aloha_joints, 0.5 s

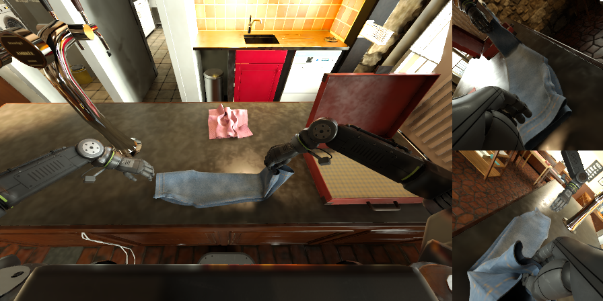R joints 56 62 -65 113 99 -66 -51, 420 -182 159, 0 -3 -100, -4 100 -3, 0, tips 13 47 99, 16 58 105, 3 55 104, -11 53 102, -23 54 92. L joints 38 74 -58 94 114 -62 -82, 416 342 82, 0 0 -100, -9 100 0, 50, tips 12 -8 104, 18 -70 105, 3 -71 106, -11 -71 102, -23 -73 92. Torso joints 933. Base. Head 0 52. Camera 129 1 636, 61 0 -79, 0 -100 0
[0.658, 1.294, -1.018, 1.640, 1.998, -1.075, -1.437, 0.62, 0.012, -0.008, 0.104, 0.018, -0.070, 0.105, 0.003, -0.071, 0.106, -0.011, -0.071, 0.102, -0.023, -0.073, 0.092, 0.969, 1.078, -1.142, 1.965, 1.736, -1.152, -0.882, 0.00, 0.013, 0.047, 0.099, 0.016, 0.058, 0.105, 0.003, 0.055, 0.104, -0.011, 0.053, 0.102, -0.023, 0.054, 0.092, 0.933, 0.000, 0.000, 0.000, 0.001, 0.906]

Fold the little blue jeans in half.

[0.658, 1.293, -1.018, 1.638, 1.998, -1.076, -1.439, 0.62, 0.012, -0.008, 0.104, 0.018, -0.070, 0.105, 0.003, -0.071, 0.106, -0.011, -0.071, 0.102, -0.023, -0.073, 0.092, 1.004, 1.005, -1.163, 2.000, 1.649, -1.168, -0.753, 0.00, 0.019, 0.072, 0.080, 0.017, 0.034, 0.096, 0.004, 0.047, 0.100, -0.011, 0.053, 0.102, -0.023, 0.054, 0.092, 0.933, 0.000, 0.000, 0.000, 0.001, 0.906]
